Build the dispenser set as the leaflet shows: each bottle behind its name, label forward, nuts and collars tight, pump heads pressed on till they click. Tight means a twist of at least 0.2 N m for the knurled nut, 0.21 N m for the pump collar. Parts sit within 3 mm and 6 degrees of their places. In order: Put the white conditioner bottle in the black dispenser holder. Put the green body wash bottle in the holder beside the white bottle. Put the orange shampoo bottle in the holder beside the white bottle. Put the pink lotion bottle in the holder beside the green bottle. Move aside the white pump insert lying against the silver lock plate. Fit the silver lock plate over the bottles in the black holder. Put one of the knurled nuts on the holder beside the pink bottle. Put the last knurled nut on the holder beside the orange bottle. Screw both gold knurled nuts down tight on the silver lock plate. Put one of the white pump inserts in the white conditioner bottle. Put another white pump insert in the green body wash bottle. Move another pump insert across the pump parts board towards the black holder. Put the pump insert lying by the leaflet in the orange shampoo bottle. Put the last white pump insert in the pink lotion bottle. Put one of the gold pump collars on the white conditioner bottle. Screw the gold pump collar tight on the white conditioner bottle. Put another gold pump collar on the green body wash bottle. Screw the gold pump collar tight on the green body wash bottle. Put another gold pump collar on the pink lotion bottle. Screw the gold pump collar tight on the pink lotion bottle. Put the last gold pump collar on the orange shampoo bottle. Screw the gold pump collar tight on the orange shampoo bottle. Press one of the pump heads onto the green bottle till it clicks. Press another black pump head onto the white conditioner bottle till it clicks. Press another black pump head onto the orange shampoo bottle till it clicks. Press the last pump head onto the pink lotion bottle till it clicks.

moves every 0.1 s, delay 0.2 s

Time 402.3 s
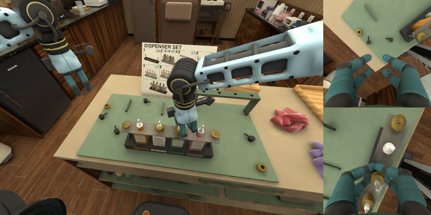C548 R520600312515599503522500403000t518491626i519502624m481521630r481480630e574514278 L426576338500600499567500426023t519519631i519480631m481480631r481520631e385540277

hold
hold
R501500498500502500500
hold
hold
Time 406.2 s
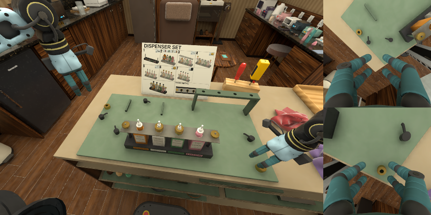C548 R594621291495600507590501544048t518468631i519532631m481532631r481468631e626562217 L426576338500600499567500426023t519519631i519480631m481480631r481520631e384540277

hold
hold
hold
hold
hold
hold
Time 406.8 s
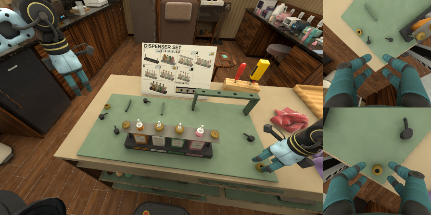C548 R595623291496600507588501547048t518468631i519532631m481532631r481468631e625562216 L426576338499600499567500426023t519519631i519480631m481480631r481520631e384540277

R499499500
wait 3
R499512500
R499523500501500500500
R499529500
R499526500
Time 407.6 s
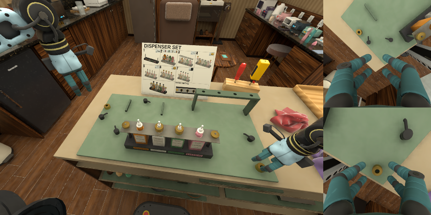C548 R595624291496600507588501547048t518468631i519532631m481532631r481468631e626561217 L426576338500600499567500426023t519519631i519480631m481480631r481520631e384540277

R499517500
hold
hold
hold
hold
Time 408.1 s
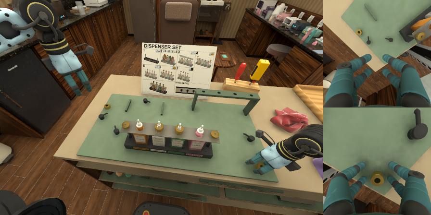C548 R595633291496600508588500547048t518468631i519532631m481532631r481468631e626561218 L426576338499600499567500426023t519519631i519480631m481480631r481520631e384540277

Rt500512500i500488500m500488500r500512500
R500500499500499500500
Rt500512500i500488500m500488500r500512500
R500500499500500500500i500495500m500495500r500505500
Rt500504500i500495500m500500499r500499500
Rt500502499i500497499m500495498r500505498
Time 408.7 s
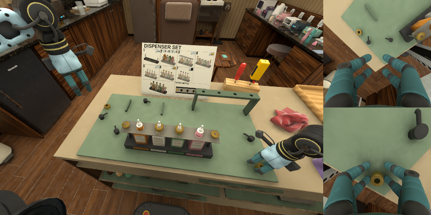C548 R595633291496600508588500547023t518481631i519520631m481522632r481478631e626561218 L426576338500600499567500426023t519519631i519480631m481480631r481520631e384540277

Rt500507497i500489496m500485495r500514495
Rt500512494i500481491m500476491r500523491
Rt500514493i500478489m500471488r500528488
Rt500509496i500485492
R499492499500498500500i500491496m500473488
